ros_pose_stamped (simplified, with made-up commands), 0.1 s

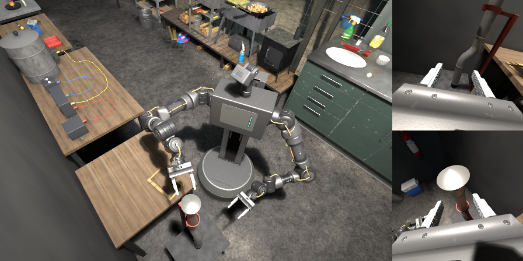R 679 -91 1172, 62 56 -55, 66 -75 -1, 70. L 569 160 812, 86 -46 -21, -47 -88 0, 70. Base. Camera 995 91 2109, -55 -23 -80, -39 92 0
right_pose: {position: {x: 0.6789, y: -0.0907, z: 1.1721}, orientation: {x: -0.826, y: -0.309, z: -0.440, w: 0.172}}
right_gripper: {position: 0.0701}
left_pose: {position: {x: 0.5686, y: 0.1597, z: 0.8120}, orientation: {x: 0.754, y: -0.189, z: 0.610, w: 0.151}}
left_gripper: {position: 0.0703}
base: {forward: 0.0000, left: 0.0000, turn_left: 0.000}

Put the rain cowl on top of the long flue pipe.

right_pose: {position: {x: 0.6563, y: -0.1113, z: 1.1760}, orientation: {x: -0.826, y: -0.310, z: -0.438, w: 0.173}}
left_pose: {position: {x: 0.5687, y: 0.1595, z: 0.8120}, orientation: {x: 0.754, y: -0.188, z: 0.610, w: 0.151}}
base: {forward: 0.0001, left: 0.0000, turn_left: 0.000}
